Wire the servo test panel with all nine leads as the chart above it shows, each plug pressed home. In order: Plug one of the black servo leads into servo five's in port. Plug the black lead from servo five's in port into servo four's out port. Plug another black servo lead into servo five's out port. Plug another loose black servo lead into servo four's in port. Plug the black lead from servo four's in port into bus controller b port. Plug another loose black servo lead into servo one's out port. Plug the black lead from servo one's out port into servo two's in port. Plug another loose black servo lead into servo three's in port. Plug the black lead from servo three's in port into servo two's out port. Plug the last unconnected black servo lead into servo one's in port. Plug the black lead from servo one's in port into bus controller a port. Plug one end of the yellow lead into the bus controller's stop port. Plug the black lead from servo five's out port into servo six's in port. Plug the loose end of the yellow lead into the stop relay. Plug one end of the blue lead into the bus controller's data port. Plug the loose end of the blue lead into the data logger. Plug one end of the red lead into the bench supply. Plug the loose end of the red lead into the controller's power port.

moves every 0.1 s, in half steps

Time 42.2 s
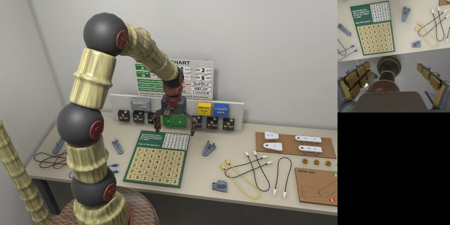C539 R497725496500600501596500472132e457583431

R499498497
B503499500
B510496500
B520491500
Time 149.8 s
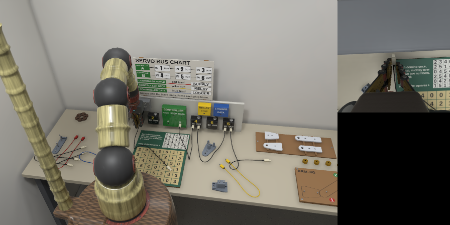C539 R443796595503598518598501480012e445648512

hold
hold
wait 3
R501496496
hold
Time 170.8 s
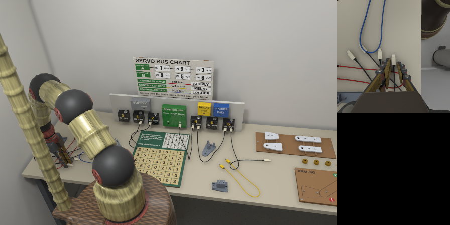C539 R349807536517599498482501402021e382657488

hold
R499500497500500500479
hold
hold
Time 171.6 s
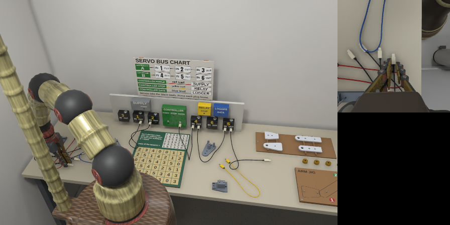C539 R348808536517599498482501402012e381657488

hold
hold
hold
R502492497
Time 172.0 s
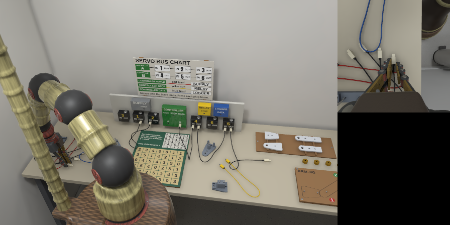C539 R348808536517599498482501402012e381657488

R501468498
R495440504500498500500
R486414510500492500500
R482404509498486499500
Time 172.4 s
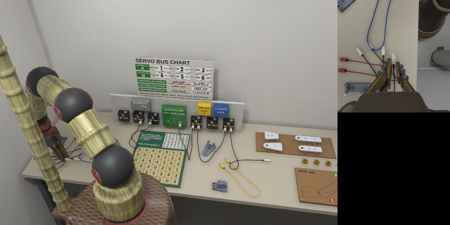C539 R347795537516599499486501401012e382649486

R474396514500480500500
R471392514498478499500
R470390516498476499500
R470386516498474499500
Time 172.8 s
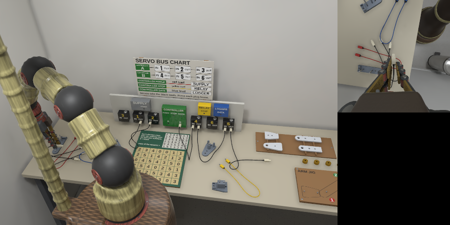C539 R340773541516599501502501400012e384637482

R471386514500472500500
R475386512500470500500
R478386511500470500500
R482384509498470499500
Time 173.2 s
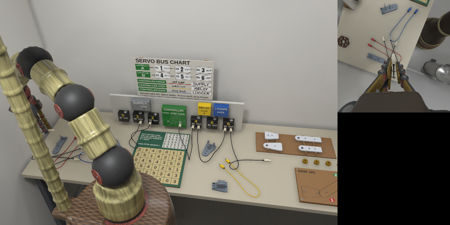C539 R335750544515599505523501403012e386625477

R485384507498468499500
R488384504498468499500
R491382503500468500500
R492382502500466500500
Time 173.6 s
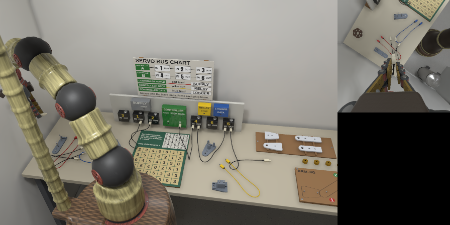C539 R332727545514599508545501411012e390614472

R492382502500466500500
R492384502499466497500
R491384503499466497500
R491384503498466499500
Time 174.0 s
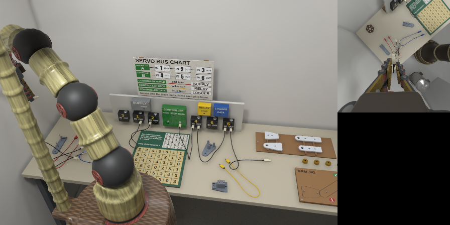C539 R330703546512599512566501425012e394605467

R492384502500466500500
R492382502500464500500
R492382502500464500500
R494384501500466500500
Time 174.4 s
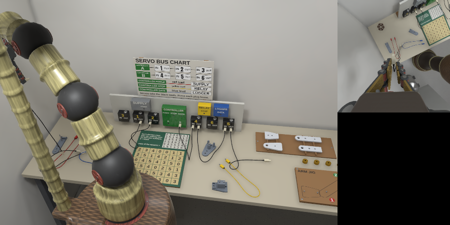C539 R328679547509599515583501445012e397599463

R502386501500466500500
R519394501498466499500
R552414499498466499500
R581442495500468500500
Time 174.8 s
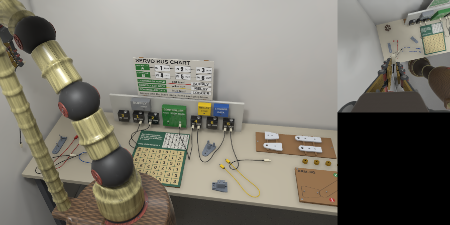C539 R334660548505599516594500467012e403594461

R599472490500468500500
R603494491500470500500
R602508492500470500500
R598510495499470497500
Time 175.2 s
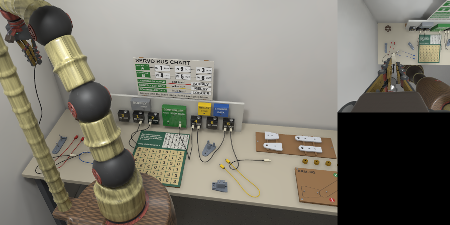C539 R355660547501598517599501489012e418584452

R599510493499472497500
R601508491498472499500
R603508491500472500500
R603506491500472500500
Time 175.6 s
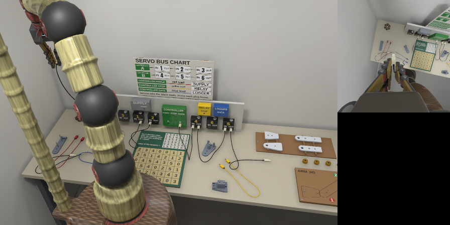C539 R376662546497598517600501509012e430579445

R603508491501474498500
R601508491499474497500
R601510491499476497500
R602510492498476499500
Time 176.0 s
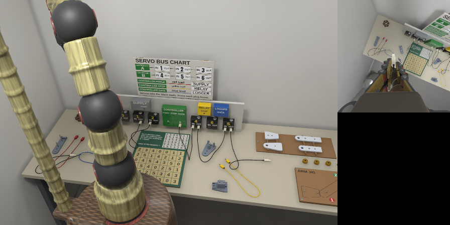C539 R397665544495599516596501528012e439576438

R602508492500476500500
R602508492501478498500
R603508491501478498500
R601510491499482497500
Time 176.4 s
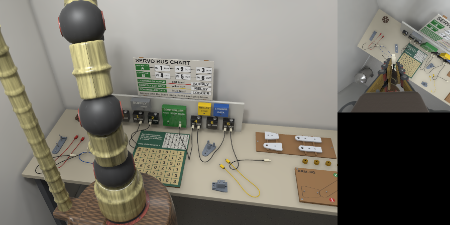C539 R418667543491598516590501543012e445575433

R602510492499488497500
R601510494
R602508492
R602508492
